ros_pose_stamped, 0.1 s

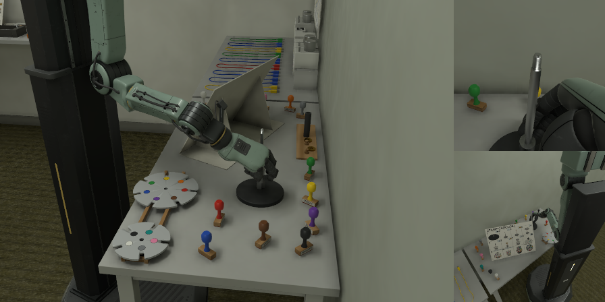R 484 86 78, -1 50 -87, 100 2 0, 24, tips 18 35 148, 31 77 150, 8 78 149, -14 51 68. Base. Camera 956 -896 728, -45 76 -47, 86 51 0
pose: {position: {x: 0.4843, y: 0.0863, z: 0.0775}, orientation: {x: -0.676, y: -0.690, z: -0.181, w: 0.184}}
gripper: {position: 0.0237}
thumb: {thumb_x: 0.0179, thumb_y: 0.0351, thumb_z: 0.1484}
index: {index_x: 0.0311, index_y: 0.0774, index_z: 0.1504}
middle: {middle_x: 0.0081, middle_y: 0.0783, middle_z: 0.1494}
ring: {ring_x: -0.0138, ring_y: 0.0506, ring_z: 0.0683}
base: {forward: 0.0000, left: 0.0000, turn_left: 0.000}

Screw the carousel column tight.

pose: {position: {x: 0.4844, y: 0.0862, z: 0.0775}, orientation: {x: -0.677, y: -0.690, z: -0.181, w: 0.184}}
gripper: {position: 0.0295}
thumb: {thumb_x: 0.0187, thumb_y: 0.0315, thumb_z: 0.1484}
index: {index_x: 0.0312, index_y: 0.0799, index_z: 0.1504}
middle: {middle_x: 0.0081, middle_y: 0.0803, middle_z: 0.1494}
ring: {ring_x: -0.0138, ring_y: 0.0486, ring_z: 0.0773}
